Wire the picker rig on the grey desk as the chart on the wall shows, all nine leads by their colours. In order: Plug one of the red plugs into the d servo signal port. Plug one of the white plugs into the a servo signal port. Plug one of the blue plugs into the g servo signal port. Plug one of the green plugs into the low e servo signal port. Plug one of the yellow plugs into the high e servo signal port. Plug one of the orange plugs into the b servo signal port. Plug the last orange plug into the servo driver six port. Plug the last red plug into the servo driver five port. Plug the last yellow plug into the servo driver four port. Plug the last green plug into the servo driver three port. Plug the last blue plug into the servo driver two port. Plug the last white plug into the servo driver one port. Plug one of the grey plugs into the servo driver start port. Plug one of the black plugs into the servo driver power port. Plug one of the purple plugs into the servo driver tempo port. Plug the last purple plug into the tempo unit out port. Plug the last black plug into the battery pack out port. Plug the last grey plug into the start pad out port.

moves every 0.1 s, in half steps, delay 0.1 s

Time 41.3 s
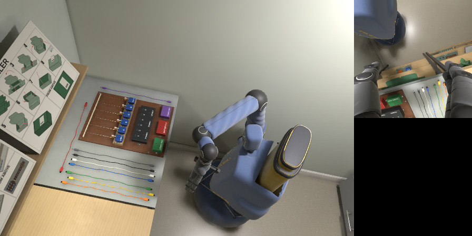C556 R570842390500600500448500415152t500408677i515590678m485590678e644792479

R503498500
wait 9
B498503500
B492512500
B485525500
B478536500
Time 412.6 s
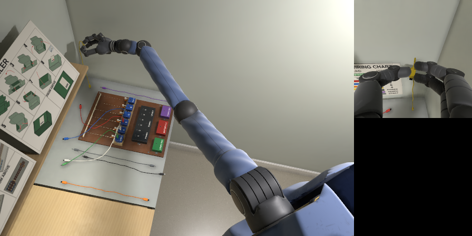C556 R404785547408531525527500596005t500484658i515511660m485513660e545772435

R510516493
R517518494
R524520495
R531520496501500501500
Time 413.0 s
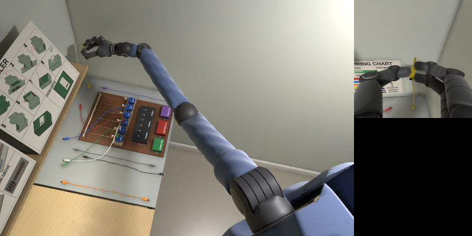C556 R405790547408531525527500596005t500484658i515511660m485513660e547775434

R542528495503500503500
R554536495503498503500
R566546496504498504500
R578552495504498504500
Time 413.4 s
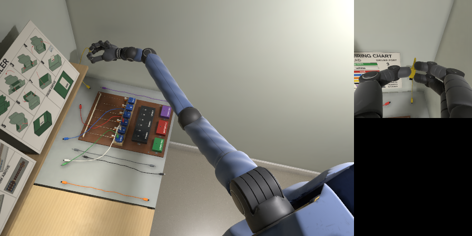C556 R415797546408530525526499597005t500484658i515511660m485513660e555783431

R585560494506496505500
R590560494507496507500
R595566492509496505500
R593566491509496505500
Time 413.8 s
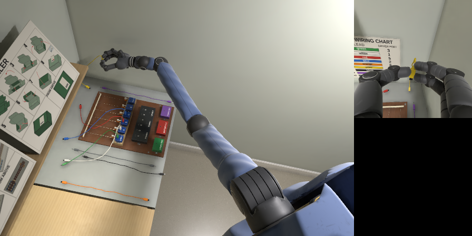C556 R433810545406525525524495597005t500484658i515511660m485513660e569793426

R592566489507496507500
R589566487507496507500
R587570482510494507500
R585570478510494507500
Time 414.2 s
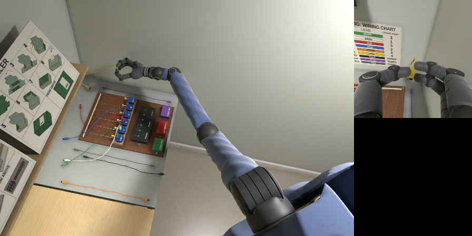C556 R452825543405520524522490597005t500484658i515511660m485513660e581800422

R581574468512494508500
R572576460513494509500
R559584451513494509500
R542586446512494508500
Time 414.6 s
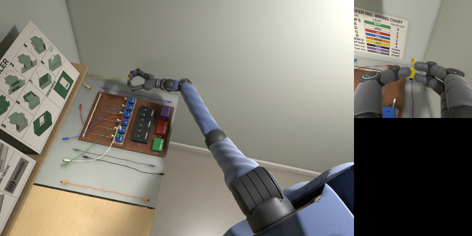C556 R468842537403512521519482597005t500484658i515511660m485513660e591807416

R517582453510494507500
R499576463509496505500
R486560476
R482546484
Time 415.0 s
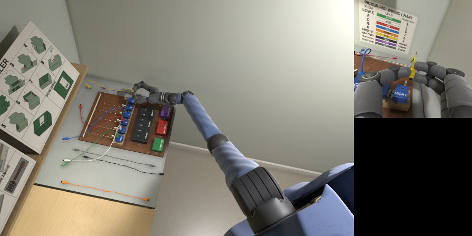C556 R472858529402506519517477596005t500484658i515511660m485513660e591808415

R484526491500498500500
R491512495
hold
R500498494
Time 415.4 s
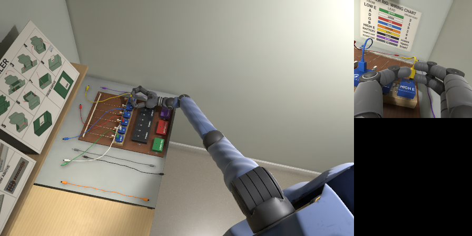C556 R469866528402506518516476596005t500484658i515511660m485513660e585805418

hold
hold
hold
hold
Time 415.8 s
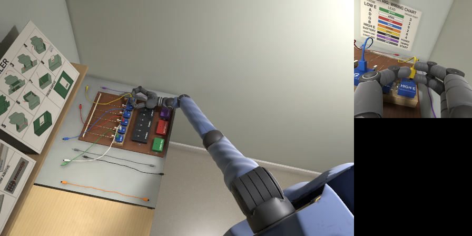C556 R469866527402506518516476596005t500484658i515511660m485513660e585805418

R510488495
R525480496
R547480497
R561482496500500500500
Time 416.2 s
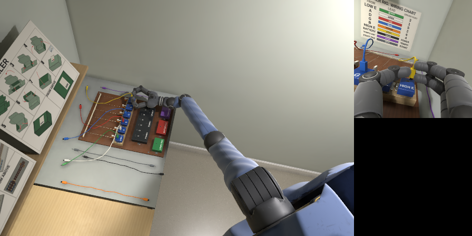C556 R473864528402506518516476596005t500484658i515511660m485513660e591807416

R568486497
R568492497500500500500
R561494496
R548494495
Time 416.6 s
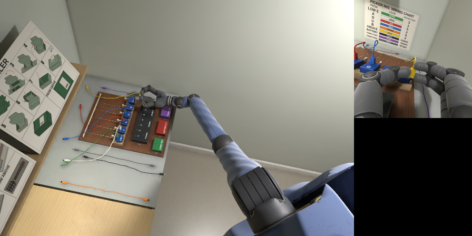C556 R487862528402507519516476596005t500484658i515511660m485513660e601809413

R534496496500500500500
R521496495
R501494496
R484494499497500500500
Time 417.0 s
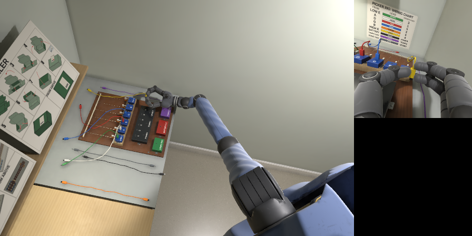C556 R493862528402507519516476596005t500484658i515511660m485513660e605809412

R465492500
R449492499
R436494495
R432500494
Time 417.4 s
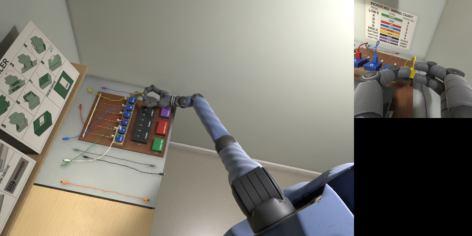C556 R485861528402507518516478596005t500484658i515511660m485513660e598808414

R433504493500500497500
R440508491
R453510492
R466510493
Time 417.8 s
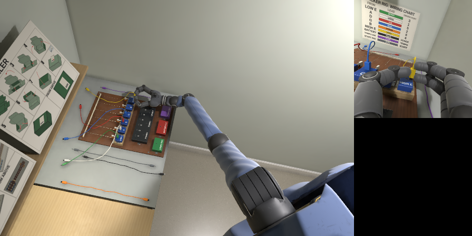C556 R472863527402508518516478596005t500484658i515511660m485513660e589807416

R481506494
R491500495
R496496496
hold
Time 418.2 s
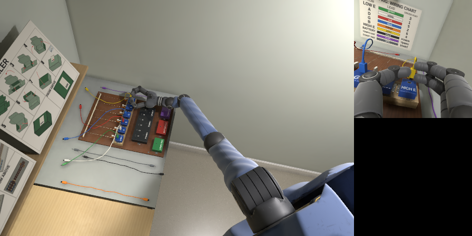C556 R468865527402508518516478596005t500484658i515511660m485513660e587806416

hold
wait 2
R501496496
R501500496
R501502496
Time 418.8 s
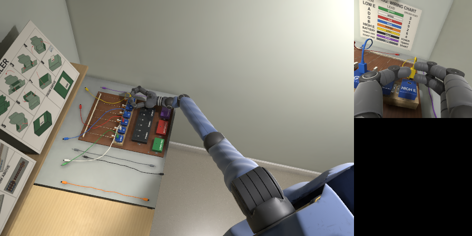C556 R468865527402508518516478596005t500484658i515511660m485513660e587806416

R501504496
R501504496
R501504496
R501502496
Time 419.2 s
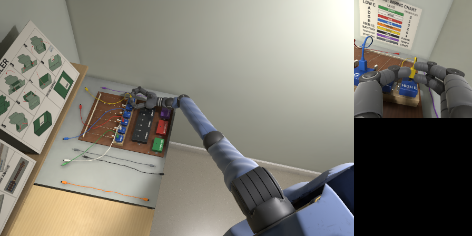C556 R469867527402508518516478596005t500484658i515511660m485513660e586805417

R503502494
R500502494
R500502494
R501494496
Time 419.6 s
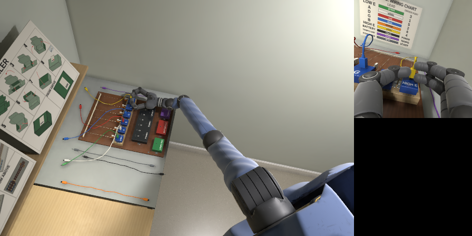C556 R469868527402508518516478596005t500484658i515512660m485513660e585805418

R501494496
hold
hold
hold
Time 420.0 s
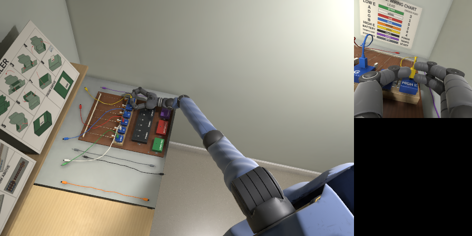C556 R469868527402508518516478596005t500484658i515512660m485513660e586805418

hold
R497496494
R495494493t500507497i500495497m500494497
Ri500494497m500493497
R498496493
R497496492t500507496
